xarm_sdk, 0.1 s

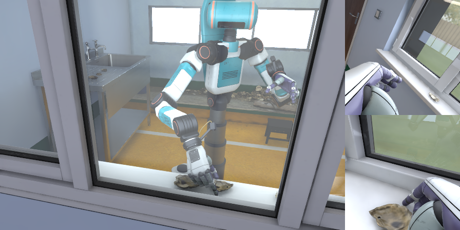R 595 -529 950, 35 42 -84, 76 -65 -1, 41, tips 15 7 122, 15 88 122, 6 37 87, -9 31 78, -18 32 70. L 435 -41 1129, 28 -87 -40, -95 -31 -1, 93, tips 15 10 122, 21 -103 119, 4 -105 123, -13 -106 119, -28 -101 98. Camera 1102 -1013 1503, -78 48 -41, 52 85 1
right.set_servo_cartesian([595.1, -529.3, 949.5, -179.2, -33.0, 48.8])
right.set_gripper_position(371)
right.move_thumb(15.1, 6.8, 121.8)
right.move_index(15.1, 88.1, 122.4)
right.move_middle(5.9, 36.6, 86.5)
right.move_ring(-9.0, 31.1, 78.5)
right.move_little(-18.1, 32.1, 70.1)
left.set_servo_cartesian([434.5, -40.8, 1128.8, -179.0, -66.6, -73.1])
left.set_gripper_position(850)
left.move_thumb(15.0, 9.7, 122.0)
left.move_index(21.3, -103.4, 119.1)
left.move_middle(4.0, -104.9, 122.9)
left.move_ring(-12.6, -105.6, 119.4)
left.move_little(-28.4, -101.5, 98.4)

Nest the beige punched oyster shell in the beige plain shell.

right.set_servo_cartesian([595.0, -529.2, 949.3, -179.3, -33.0, 48.6])
right.set_gripper_position(349)
right.move_thumb(15.1, 9.8, 121.8)
right.move_index(15.1, 85.1, 122.4)
right.move_middle(5.8, 36.0, 86.5)
right.move_ring(-8.3, 31.2, 78.3)
right.move_little(-17.8, 32.6, 70.6)
left.set_servo_cartesian([434.6, -40.9, 1128.8, -179.0, -66.6, -73.1])
